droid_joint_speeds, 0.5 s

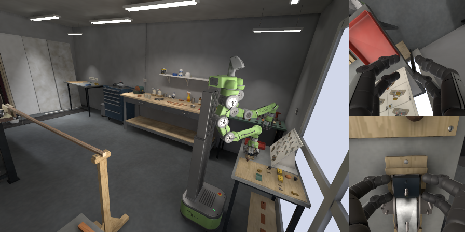R joints -45 -14 35 82 131 132 -3, 335 57 16, 0 -1 -100, -100 0 0, 51, tips 18 -34 133, 18 33 132, -18 34 133, -18 -34 133. L joints 38 -3 71 45 117 151 -43, 441 476 176, 0 0 -100, 54 84 0, 26, tips 18 21 146, 18 -21 147, -18 -21 147, -18 21 147. Torso joints 835. Base. Camera 278 -1432 766, -44 84 -32, 87 49 8

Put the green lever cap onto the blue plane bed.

[0.29, -0.27, 0.32, 0.07, -0.30, 0.31, -0.53, 0.60, 0.000, 0.000, 0.000, 0.000, 0.000, 0.000, 0.000, 0.000, 0.000, 0.000, 0.000, 0.000, 0.00, 0.00, 0.00, 0.00, 0.00, 0.00, 0.00, 0.80, 0.000, 0.000, 0.000, 0.000, 0.000, 0.000, 0.000, 0.000, 0.000, 0.000, 0.000, 0.000, 0.000, 0.000, 0.000, 0.000]
